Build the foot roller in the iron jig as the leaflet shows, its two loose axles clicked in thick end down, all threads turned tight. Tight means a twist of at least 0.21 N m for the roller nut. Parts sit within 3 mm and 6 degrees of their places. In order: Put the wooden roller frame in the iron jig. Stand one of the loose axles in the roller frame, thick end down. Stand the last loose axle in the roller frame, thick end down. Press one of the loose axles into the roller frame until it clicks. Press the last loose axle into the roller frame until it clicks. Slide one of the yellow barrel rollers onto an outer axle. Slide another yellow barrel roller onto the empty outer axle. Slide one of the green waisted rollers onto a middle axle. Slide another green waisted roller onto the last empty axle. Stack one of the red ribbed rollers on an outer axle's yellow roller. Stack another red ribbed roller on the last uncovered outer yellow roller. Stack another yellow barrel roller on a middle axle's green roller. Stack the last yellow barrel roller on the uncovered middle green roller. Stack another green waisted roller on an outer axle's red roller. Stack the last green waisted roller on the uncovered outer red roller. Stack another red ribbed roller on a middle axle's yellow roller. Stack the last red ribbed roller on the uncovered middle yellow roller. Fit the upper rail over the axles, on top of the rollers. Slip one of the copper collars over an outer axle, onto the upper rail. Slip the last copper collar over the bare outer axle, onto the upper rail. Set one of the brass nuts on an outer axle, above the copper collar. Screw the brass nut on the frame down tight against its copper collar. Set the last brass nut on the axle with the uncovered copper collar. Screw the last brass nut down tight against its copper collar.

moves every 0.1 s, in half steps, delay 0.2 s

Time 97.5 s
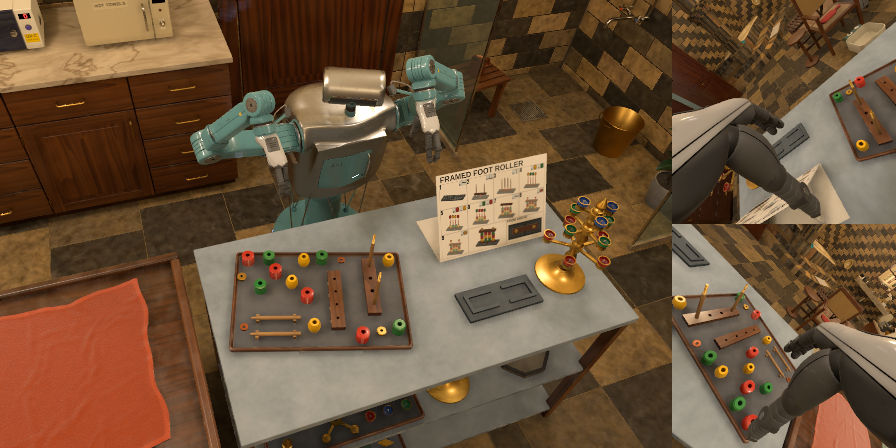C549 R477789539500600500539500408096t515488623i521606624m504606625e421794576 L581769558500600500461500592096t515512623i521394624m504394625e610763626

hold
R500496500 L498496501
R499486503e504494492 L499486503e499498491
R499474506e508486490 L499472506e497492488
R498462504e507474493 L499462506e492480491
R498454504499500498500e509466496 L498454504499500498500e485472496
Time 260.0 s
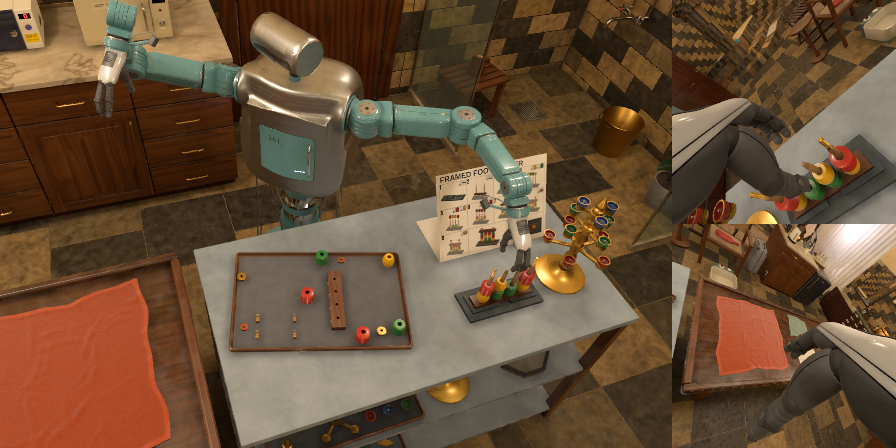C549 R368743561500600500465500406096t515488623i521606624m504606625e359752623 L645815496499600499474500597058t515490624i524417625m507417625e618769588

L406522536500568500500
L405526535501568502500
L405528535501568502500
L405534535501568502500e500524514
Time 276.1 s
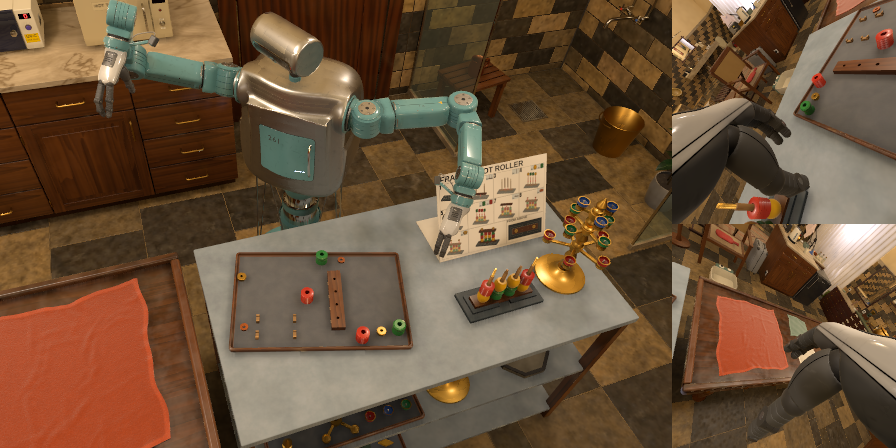C549 R368743561500600500465500406096t515488623i521606624m504606625e359753623 L594823511500600499542501591056t515488625i524418626m507418626e618768603

L377532522501544502500
L379536523501544502500
L379538523501542502500
L380540522500542500500
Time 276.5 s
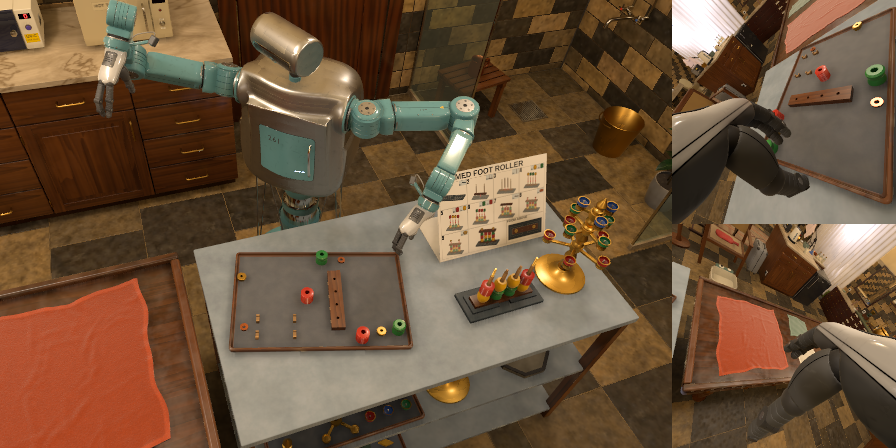C549 R368743561500600500465500406096t515488623i521606624m504606625e359752623 L568830516500600500569500573056t515488625i524418626m507418626e618769595

L380542522500542500500
L380542522498542501500
L382542521499542503500
L382544521501542502500
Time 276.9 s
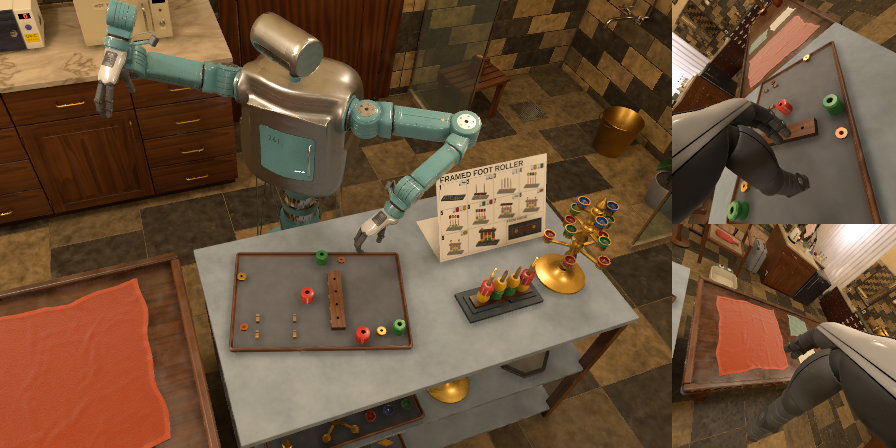C549 R368743561500600500465500406096t515488623i521606624m504606625e359752623 L542838521500600500588500548056t515488625i524418626m507418626e616772577

L384544520500540500500
L392544519500538500500
L426544516500526500500e452530429
L462542508498512501500
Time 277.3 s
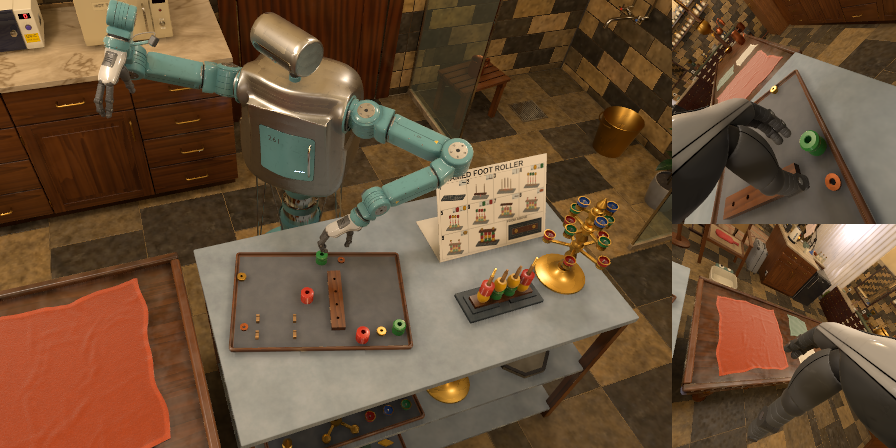C549 R368743560500600500465500406096t515488623i521606624m504606625e359752622 L517848525500600500598500520056t515488625i524418626m507418626e606781554

L488524501498504501500
L498510501
hold
hold
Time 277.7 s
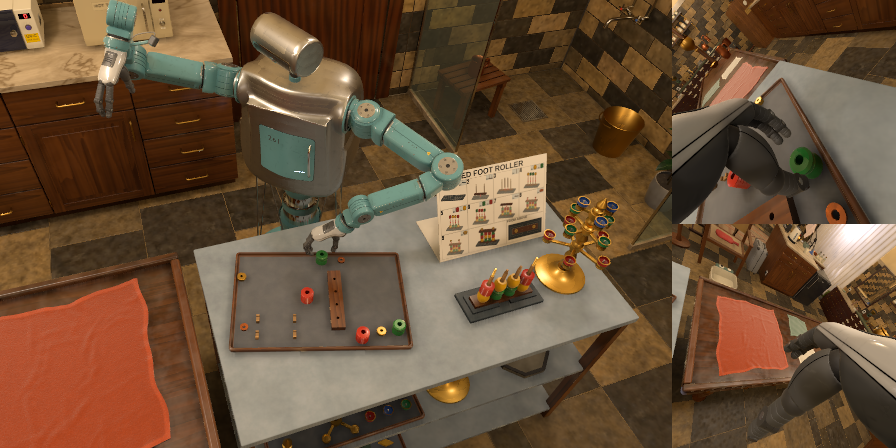C549 R368743561500600500465500406096t515488623i521606624m504606625e359752622 L513854526500600500599500514056t515488625i524418626m507418626e602784548

hold
hold
L502498499
hold
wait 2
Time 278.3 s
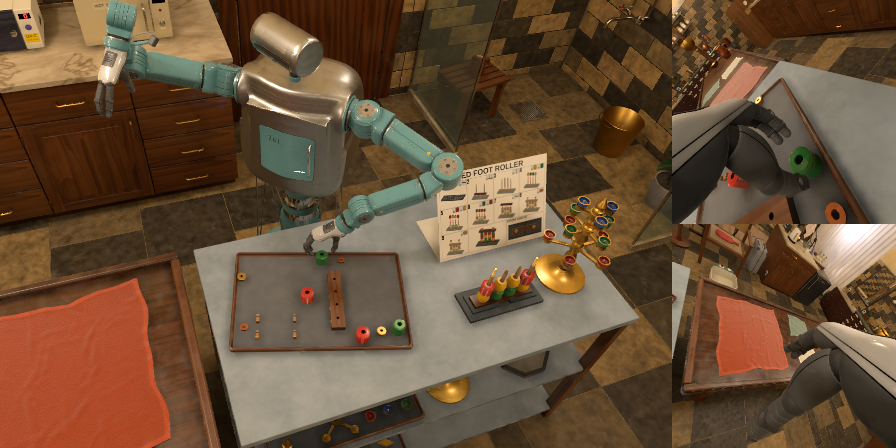C549 R368743561500600500465500406096t515488623i521606624m504606625e359753622 L513854526500600500599500514056t515488625i524418626m507418626e602783549

L500512500t500493500i500505500m500505500
L498524501
L498528504i500505500m500505500
L499526503t500495500i500505500m500505500
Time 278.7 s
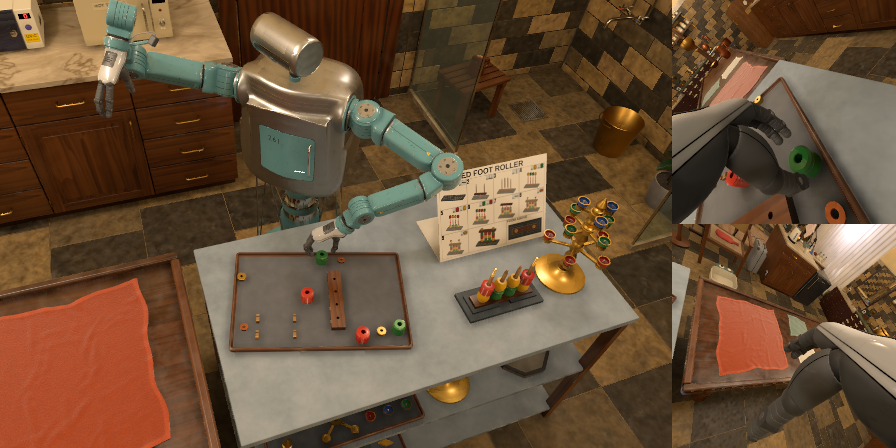C549 R368743561500600500465500406096t515488623i521606624m504606625e359753623 L513857526500600500599500514047t515483625i524422626m507422626e601784548

L498516501t500496500i500506500m500505500
Lt500496500i500506500m500506500
Lt500496500i500506500m500506500
Lt500496500i500506500m500506500
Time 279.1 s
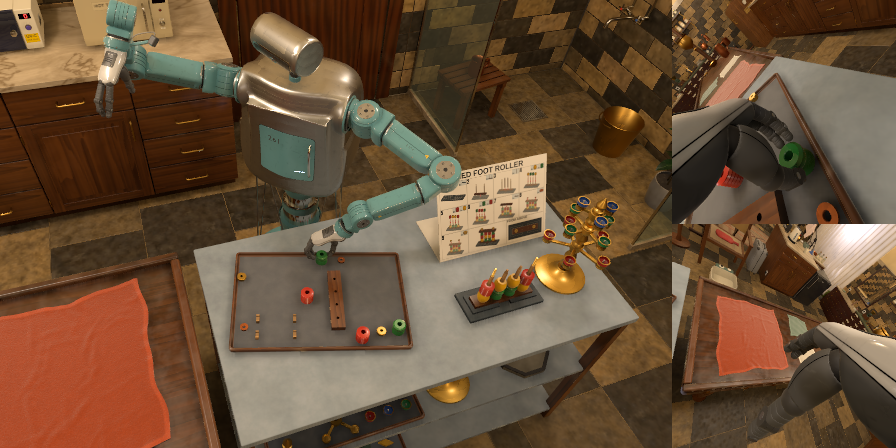C549 R368743561500600500465500406096t515488623i521606624m504606625e359753622 L512860527500600500599500514037t515479625i524427626m507427626e601786547

Lt500500499i499506500m500501500
Lt500495499i499502499m500502499
Lt501486497i499504499m500505498
Lt502478495i499507498m499508497
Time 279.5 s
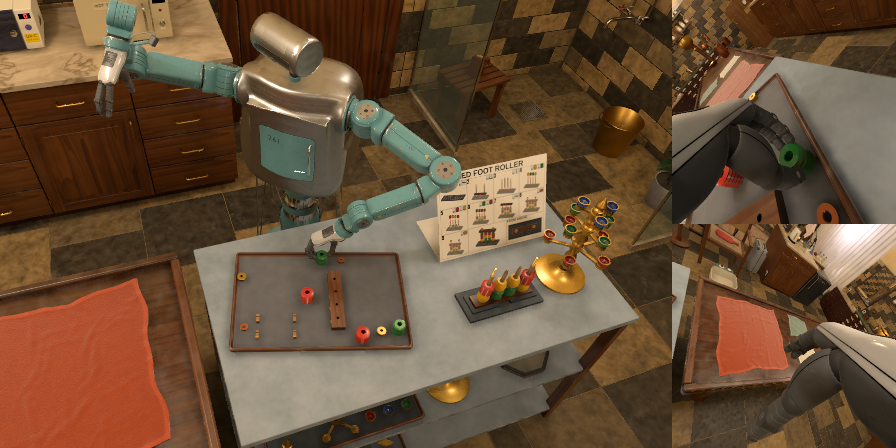C549 R368743561500600500465500406096t515488623i521606624m504606625e359753622 L512860527500600500599500514034t515480624i524431626m507430626e601786547

Lt502479495i499509498m499509497
Lt502480495i499511497m499510496
L500498500
L503480501m500510497
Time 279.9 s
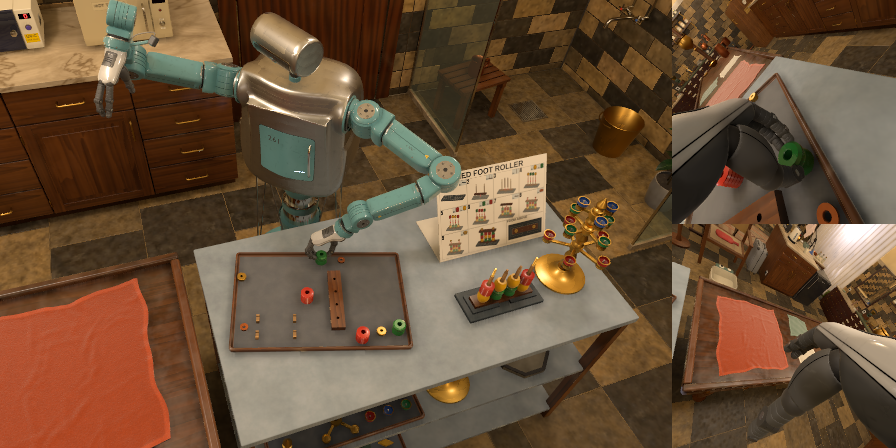C549 R368743561500600500465500406096t515488623i521606624m504606625e359753622 L512860527500600500599500514031t515477624i524431625m506430625e601786547

L512460497500498500500
L544448487500490500500
L581446477500480500500
L604452472500476500500
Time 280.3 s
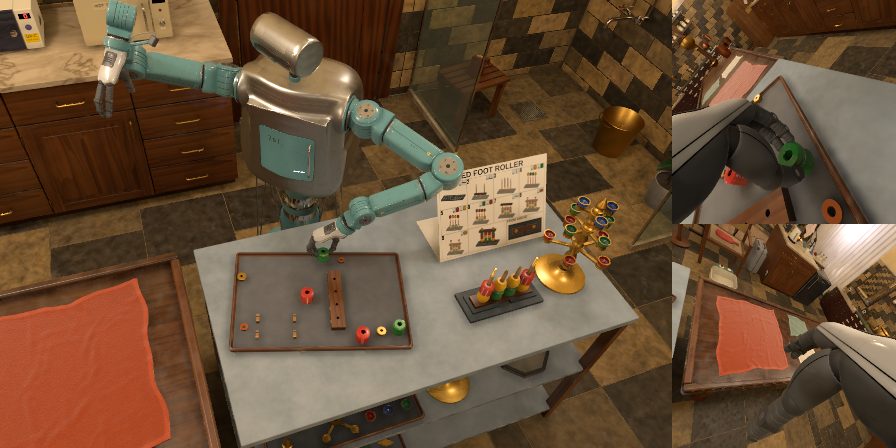C549 R368743560500600500465500406096t515488623i521606624m504606625e359753623 L516852525500600500599500517031t515477624i525431625m506431625e604782552

L613458468500474500500
L616460465500472500500
L616462468502472499500e528478582
L616462468502472499500
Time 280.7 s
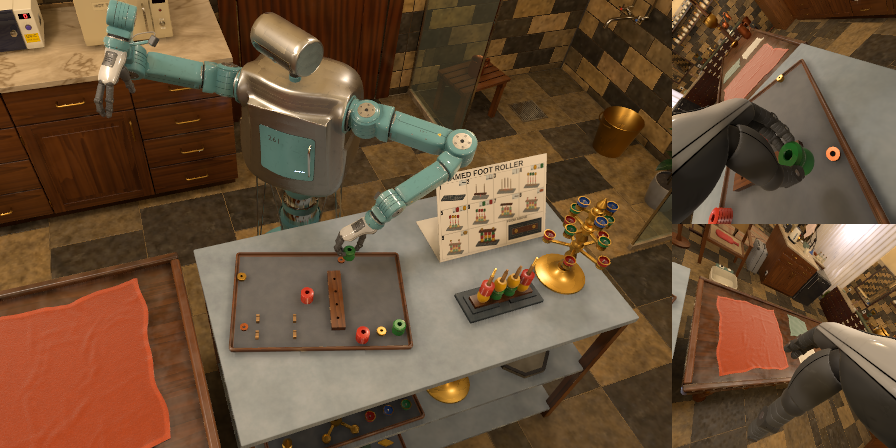C549 R368743561500600500465500406096t515488623i521606624m504606625e359753623 L540843519499600499593501536031t515477624i525431625m506431625e614774571

L616462468500472500500
L618462467500474500500
L616460465500474500500
L615460467501472497500
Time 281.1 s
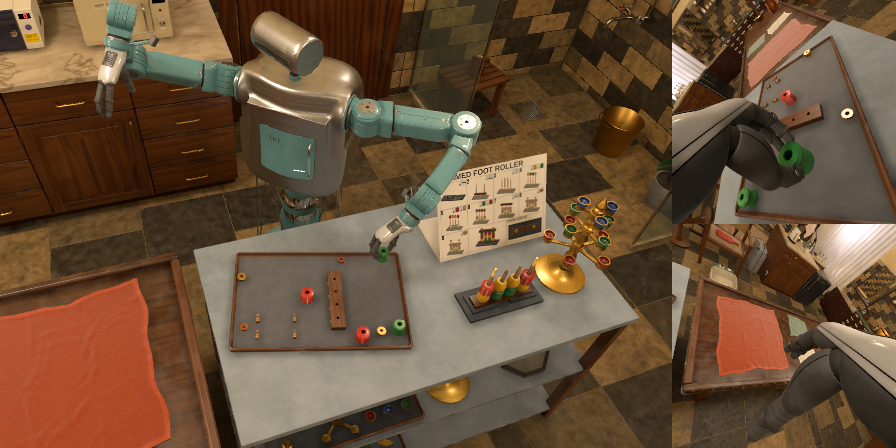C549 R368743561500600500465500406096t515488623i521606624m504606625e359752623 L565834512499600500584501554031t515477624i525431625m506431625e618771585

L615462467501472497500
L616462468500472500500e501508512
L616462468500472500500e500508500
L615460467499472498500
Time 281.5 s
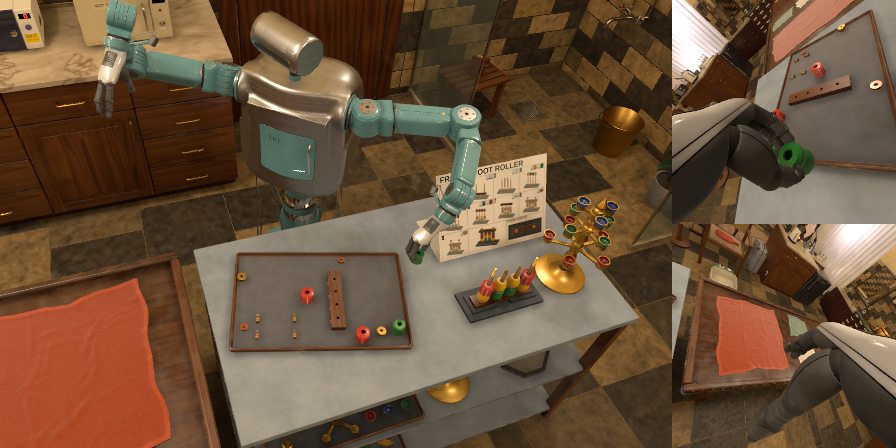C549 R368743561500600500465500406096t515488623i521606624m504606625e359752623 L590826505499600500571501570031t515477624i525431625m506431625e618771590

L615460467501472497500
L615462467501474497500
L616462465500474500500
L615462467499472498500
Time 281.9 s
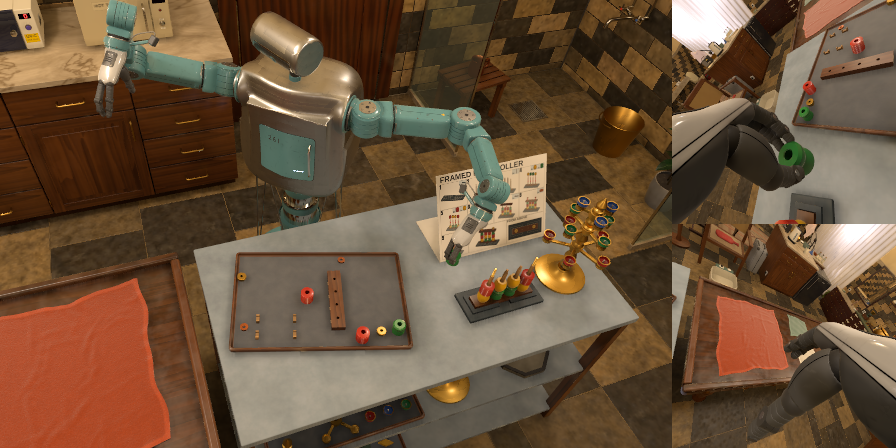C549 R368743561500600500465500406096t515488623i521606624m504606625e359752623 L618816497499600500554501584031t515477624i525431625m506431625e618771585

L609466468501474497500
L581482477501480497500
L548500485501488497500
L523504492501494497500
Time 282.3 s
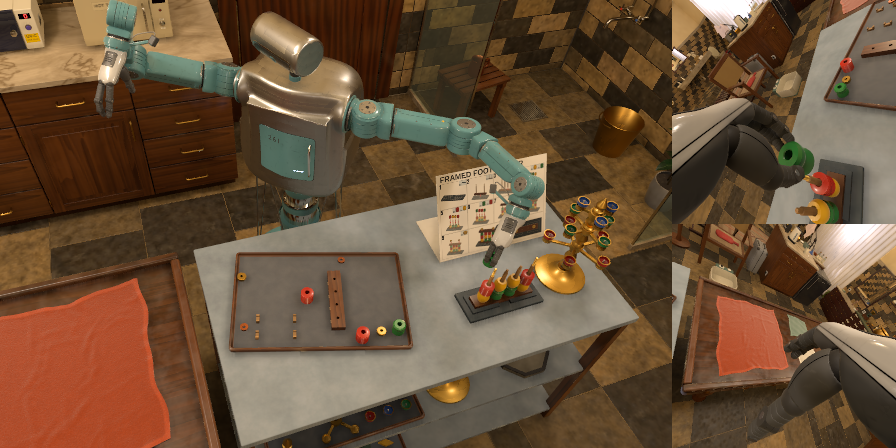C549 R368743561500600500465500406096t515488623i521606624m504606625e359752623 L637811492499600500540501592031t515477624i525431625m506431625e615772573

hold
hold
hold
hold
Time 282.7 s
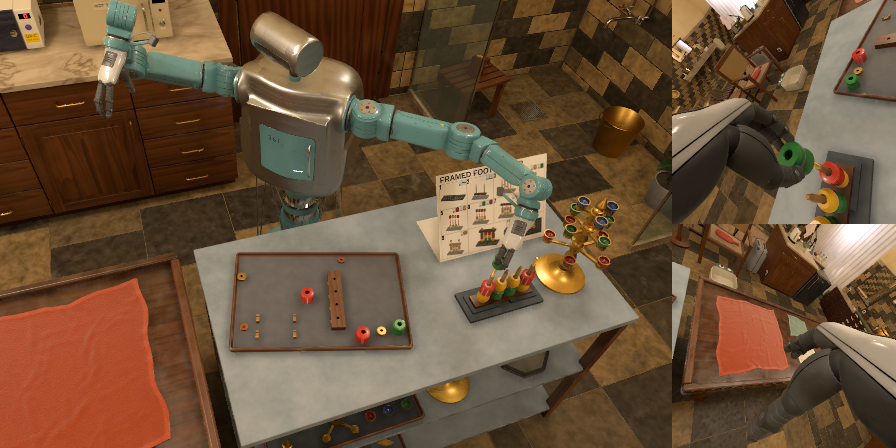C549 R368743561500600500465500406096t515488623i521606624m504606625e359752623 L640811491500600500538500593031t515477624i525431625m506431625e614772571

hold
hold
L498500501
hold
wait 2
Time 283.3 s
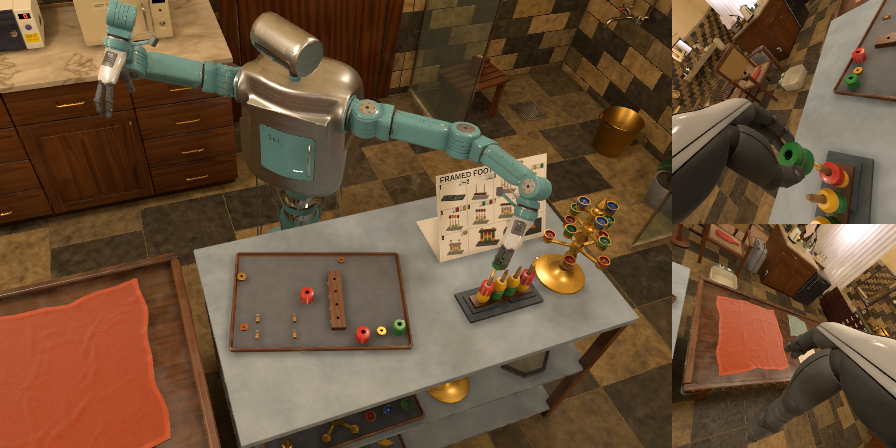C549 R368743561500600500465500406096t515488623i521606624m504606625e359752623 L640811491500600500538500593031t515477624i525431625m506431625e614772571

L499512498
L496526498498500501500
L496538498
L499548498
L500566500
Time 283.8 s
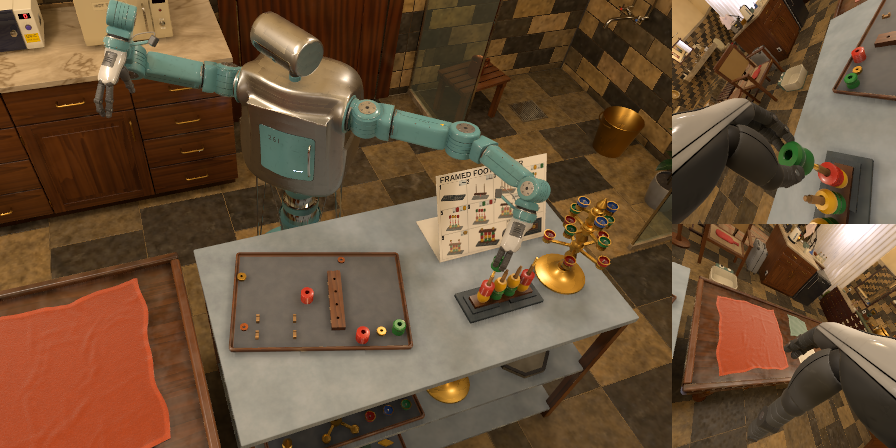C549 R368743561500600500465500406096t515488623i521606624m504606625e359752623 L639815490499600499538501593031t515477624i525431625m506431625e615772572

L500578500
L500570500
L500550500
L500524500
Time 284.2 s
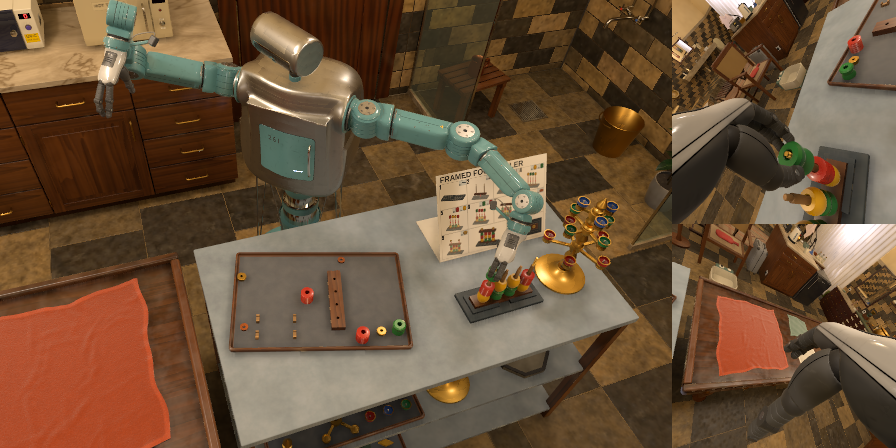C549 R368743561500600500465500406096t515488623i521606624m504606625e359752623 L639829490499600499538501593031t515477624i525431625m506431625e615774571

L500506500
hold
hold
Lt500490498i499505499m500505499
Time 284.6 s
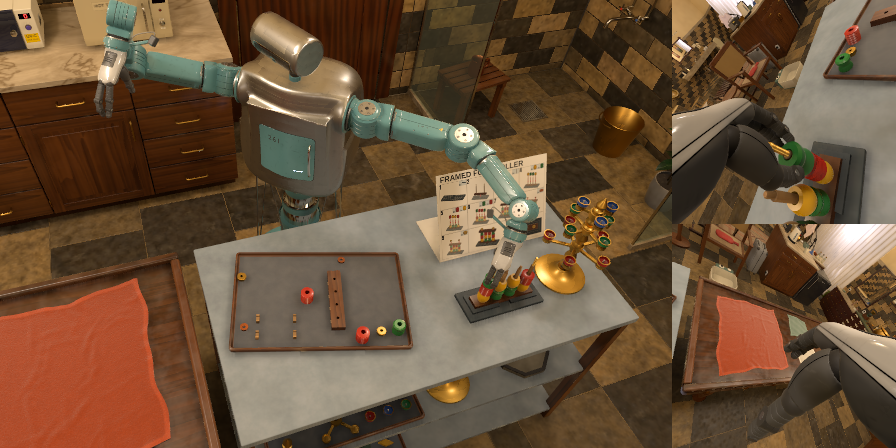C549 R368743561500600500465500406096t515488623i521606624m504606625e359752623 L639834490499600499538501593031t515477624i525431625m506431625e614774571

Lt500501500i500501500m500501500
L500498500i500499500m500499500
Lt500501500i500498500m500498500
L500498500t500501500i500497500m500497500
L500492500t500502500i500497500m500497500
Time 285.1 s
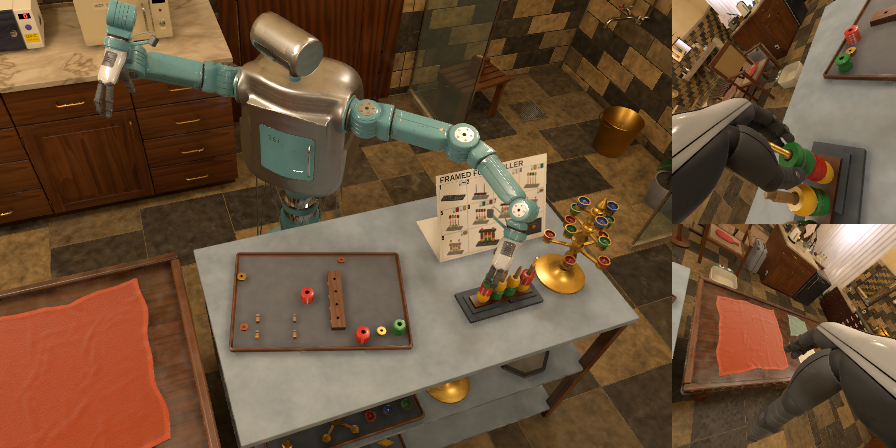C549 R368743561500600500465500406096t515488623i521606624m504606625e359752623 L639834490499600499538501593035t515479624i525430625m506429626e614774571

L500476500t500508500i500491500m500492500
L497460499t500509500i499490500m500490500
L482446498508496502500
L462446497519492504500
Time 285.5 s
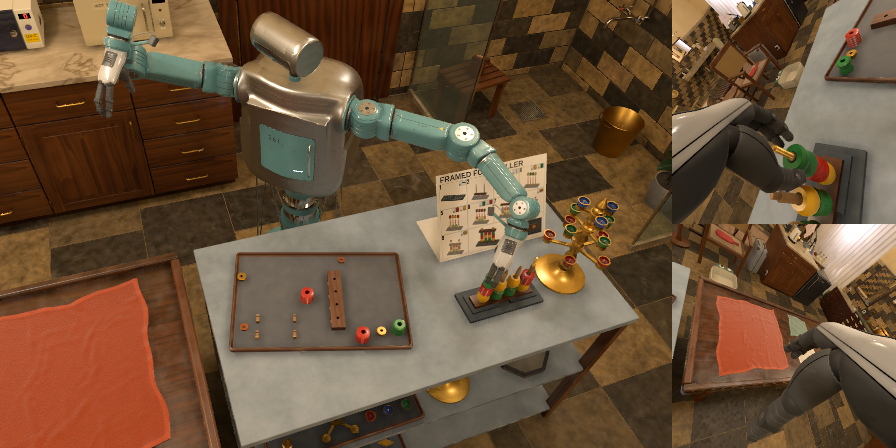C549 R368743561500600500465500406096t515488623i521606624m504606625e359752623 L639829490499600499538501593048t515485624i525422626m506422626e615773572

L434488491534484504500t501501500
L412538487545476506500
L401562485549466501500
L401566485545460492500
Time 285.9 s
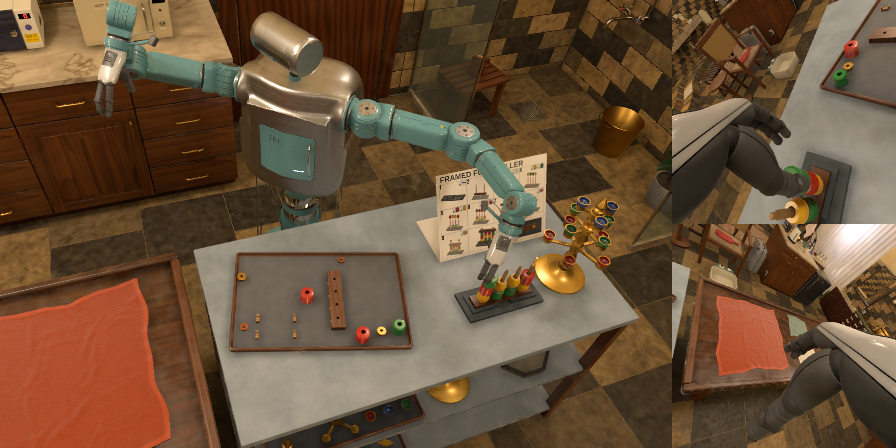C549 R368743561500600500465500406096t515488623i521606624m504606625e359752623 L626826489495598522527480594056t515489624i524418625m506417626e613773568

L406562481537454483500
L412558477528448477500
L417552469514446471500
L422546463501446468500
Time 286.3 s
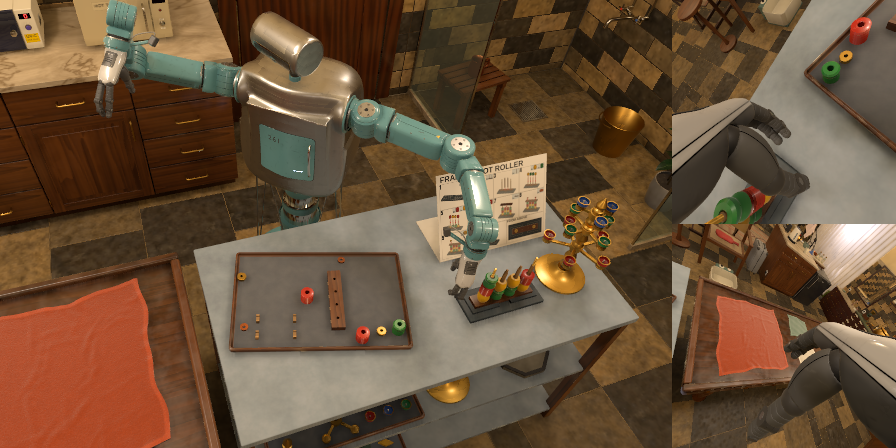C549 R368743561500600500465500406096t515488623i521606624m504606625e359752623 L605839486494588546493453588056t515489624i524418625m506417626e608777557

L426538458487446470500
L428530454478448474500e468512459
L431520450468450478500
L432510449462452482500
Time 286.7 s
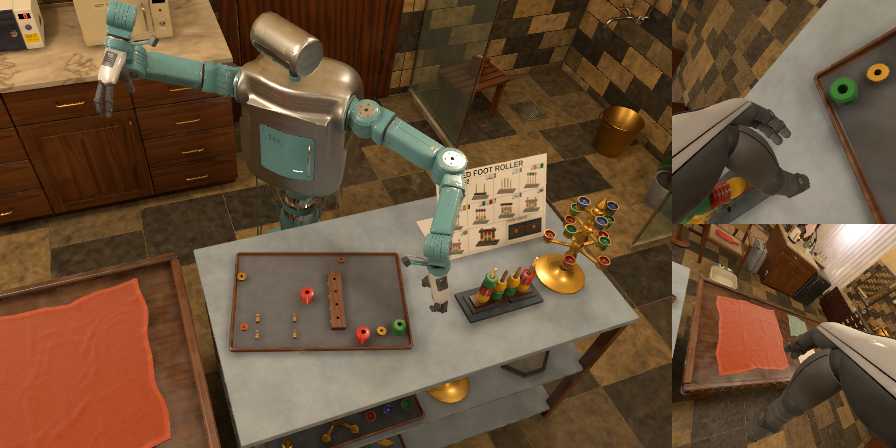C549 R368743561500600500465500406096t515488623i521606624m504606625e359752623 L587848476497593536446468578056t515489624i524418625m506417626e601781547

L434506452456456488500
L439506456456462491500
L457516468467474493500
L477528484482486498500
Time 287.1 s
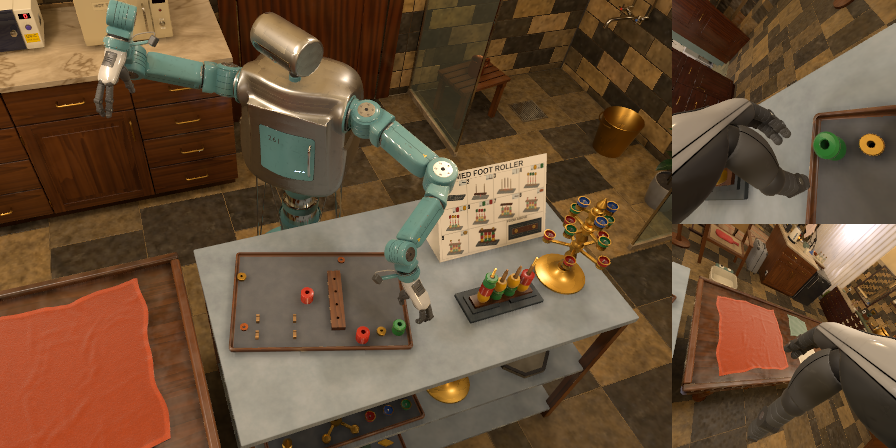C549 R368743561500600500465500406096t515488623i521606624m504606625e359752623 L574850465499600505423496563056t515489624i524418625m506417626e594785540

L493522493493494500500
hold
hold
hold
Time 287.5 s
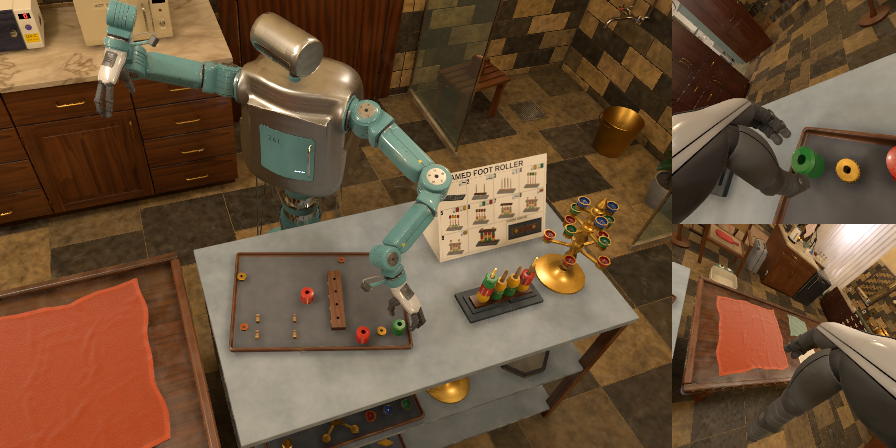C549 R368743561500600500465500406096t515488623i521606624m504606625e359752623 L572854463499600500420500560056t515489624i524418625m506417626e592787538

hold
hold
hold
L503500501
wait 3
L493512497t500495500i500505500m500505500
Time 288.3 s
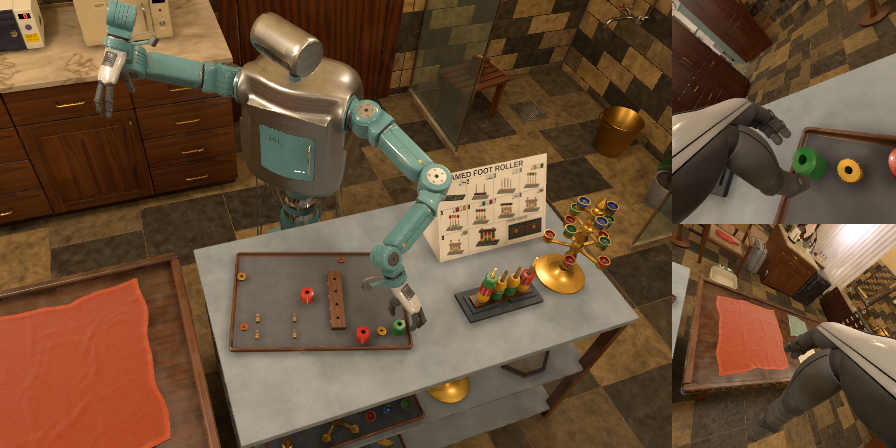C549 R368743561500600500465500406096t515488623i521606624m504606625e359752623 L573854463499600500420499560056t515489624i524418625m506417626e592787539

L489522495
L492528496t500495500i500505500m500505500
L496526498t500496500i500505500m500506500
L500516500t500496500i500505500m500506500
